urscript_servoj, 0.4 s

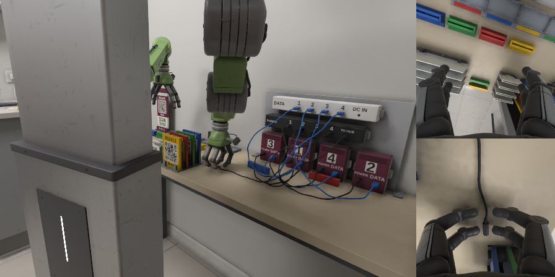R joints -27 -13 44 55 149 103 8, 421 -20 8, 0 2 -100, -97 23 1, 22, tips 18 -19 131, 18 19 131, -18 19 131, -18 -18 131. L joints 17 41 -19 97 75 -165 149, 559 342 208, 2 1 -100, 1 -100 -1, 126, tips 18 74 147, 18 -74 147, -18 -74 147, -18 74 147. Torso joints 802. Base. Camera -404 -408 367, 85 45 -26, 47 -88 2
servoj([-0.4699, -0.2249, 0.7603, 0.9643, 2.5959, 1.8007, 0.1378]) # right
rq_move(211) # right
set_thumb([0.018, -0.019, 0.131]) # right
set_index([0.018, 0.019, 0.131]) # right
set_middle([-0.018, 0.019, 0.131]) # right
set_ring([-0.018, -0.018, 0.131]) # right
servoj([0.2918, 0.7204, -0.3235, 1.6934, 1.3056, -2.8750, 2.5991]) # left
rq_move(0) # left
set_thumb([0.018, 0.074, 0.147]) # left
set_index([0.018, -0.074, 0.147]) # left
set_middle([-0.018, -0.074, 0.147]) # left
set_ring([-0.018, 0.074, 0.147]) # left
set_torso([0.802])
set_base([0.000, 0.000, 0.0000])

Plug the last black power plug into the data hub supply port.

servoj([-0.4693, -0.2046, 0.7275, 0.9473, 2.6148, 1.7579, 0.1560]) # right
set_index([0.018, 0.018, 0.131]) # right
set_base([0.000, 0.000, 0.0001])
